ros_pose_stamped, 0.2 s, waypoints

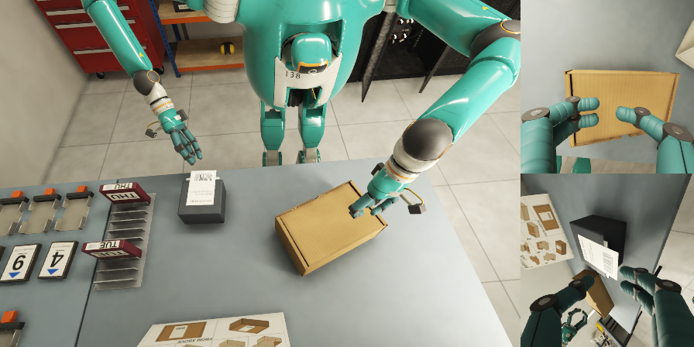R 364 -356 121, 63 41 -66, -73 2 -68, 35, tips 0 -27 145, 12 25 146, -12 26 146. L 573 81 143, 15 -20 -97, 37 -90 24, 20, tips 0 19 130, 12 -18 131, -12 -18 131. Base. Camera 804 -164 717, -53 0 -85, 5 100 -3
right_pose: {position: {x: 0.3642, y: -0.3560, z: 0.1206}, orientation: {x: -0.690, y: 0.596, z: -0.115, w: 0.395}}
right_gripper: {position: 0.0352}
right_thumb: {thumb_x: 0.0000, thumb_y: -0.0268, thumb_z: 0.1451}
right_index: {index_x: 0.0115, index_y: 0.0255, index_z: 0.1465}
right_middle: {middle_x: -0.0115, middle_y: 0.0256, middle_z: 0.1464}
left_pose: {position: {x: 0.5732, y: 0.0808, z: 0.1426}, orientation: {x: 0.973, y: 0.194, z: 0.056, w: 0.112}}
left_gripper: {position: 0.0202}
left_thumb: {thumb_x: 0.0000, thumb_y: 0.0194, thumb_z: 0.1296}
left_index: {index_x: 0.0115, index_y: -0.0177, index_z: 0.1306}
left_middle: {middle_x: -0.0115, middle_y: -0.0180, middle_z: 0.1306}
base: {forward: 0.0000, left: 0.0000, turn_left: 0.000}

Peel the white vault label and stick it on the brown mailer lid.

right_pose: {position: {x: 0.3751, y: -0.3493, z: 0.0988}, orientation: {x: -0.690, y: 0.594, z: -0.114, w: 0.397}}
right_gripper: {position: 0.0355}
right_thumb: {thumb_x: 0.0000, thumb_y: -0.0270, thumb_z: 0.1451}
right_index: {index_x: 0.0115, index_y: 0.0258, index_z: 0.1461}
right_middle: {middle_x: -0.0115, middle_y: 0.0259, middle_z: 0.1464}
left_pose: {position: {x: 0.5731, y: 0.0809, z: 0.1430}, orientation: {x: 0.973, y: 0.194, z: 0.056, w: 0.112}}
left_gripper: {position: 0.0203}
left_thumb: {thumb_x: 0.0000, thumb_y: 0.0193, thumb_z: 0.1297}
left_index: {index_x: 0.0115, index_y: -0.0170, index_z: 0.1306}
left_middle: {middle_x: -0.0115, middle_y: -0.0183, middle_z: 0.1308}
base: {forward: 0.0002, left: -0.0002, turn_left: 0.000}
